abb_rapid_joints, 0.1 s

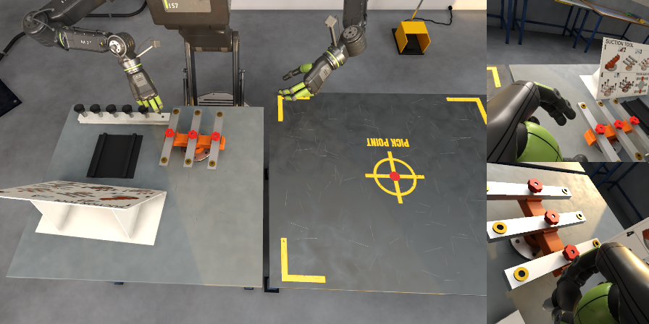R joints 64 55 -81 136 42 -68 53, 372 -117 145, 0 -1 -100, 85 53 0, 21, tips 15 28 124, 24 64 125, 6 65 124, -10 41 58, -21 40 52. L joints 67 94 -74 102 151 -51 -9, 406 336 294, -13 -81 -57, -99 16 0, 44, tips 15 -17 124, 24 -76 125, 7 -76 125, -10 -40 66, -21 -39 60. Torso joints 413. Base. Camera 1013 252 965, -45 -4 -89, -4 100 -3
T_ROB_R: MoveAbsJ [64.2,55.4,-81.3,136.4,41.9,-67.8,53.1], vmax, fine, tool0;
T_ROB_R: g_MoveTo 21.0;
T_ROB_R: Set_thumb [15.0,28.4,123.8];
T_ROB_R: Set_index [23.8,64.2,125.4];
T_ROB_R: Set_middle [5.8,64.6,124.4];
T_ROB_R: Set_ring [-9.8,41.2,57.5];
T_ROB_R: Set_little [-21.2,39.6,52.2];
T_ROB_L: MoveAbsJ [66.8,94.3,-73.6,101.7,150.7,-50.7,-8.8], vmax, fine, tool0;
T_ROB_L: g_MoveTo 44.3;
T_ROB_L: Set_thumb [15.1,-17.0,124.1];
T_ROB_L: Set_index [23.6,-76.2,125.5];
T_ROB_L: Set_middle [6.6,-76.5,125.2];
T_ROB_L: Set_ring [-10.0,-40.0,66.2];
T_ROB_L: Set_little [-21.4,-38.8,59.9];
Set_torso [413.3];
Set_base [0.0,0.0,0.0];

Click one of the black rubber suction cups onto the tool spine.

T_ROB_R: MoveAbsJ [69.7,45.4,-78.6,134.6,44.4,-79.3,61.0], vmax, fine, tool0;
T_ROB_R: g_MoveTo 6.4;
T_ROB_R: Set_thumb [17.0,44.8,119.2];
T_ROB_R: Set_index [22.3,54.4,122.7];
T_ROB_R: Set_middle [5.6,58.7,121.9];
T_ROB_R: Set_ring [-9.8,41.8,56.3];
T_ROB_R: Set_little [-21.0,40.0,51.7];
T_ROB_L: MoveAbsJ [66.8,94.3,-73.6,101.6,150.7,-50.7,-8.8], vmax, fine, tool0;
T_ROB_L: g_MoveTo 44.1;
T_ROB_L: Set_thumb [15.3,-17.8,124.1];
T_ROB_L: Set_index [23.5,-76.0,125.5];
T_ROB_L: Set_middle [6.6,-76.6,125.2];
T_ROB_L: Set_ring [-10.1,-39.9,65.7];
T_ROB_L: Set_little [-21.1,-38.8,60.0];
